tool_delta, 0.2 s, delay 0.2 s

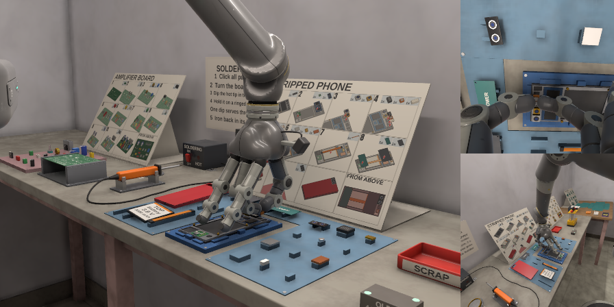R 56 281 889, -2 100 -2, -74 -2 -68, 2, tips 0 -15 158, 30 116 165, 0 10 160, -30 115 165. Base. Camera 308, 0 19 98, 100 0 0

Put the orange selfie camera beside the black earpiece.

R500501501499496500498t500501499i500503497m500498499r500505495 B500500500
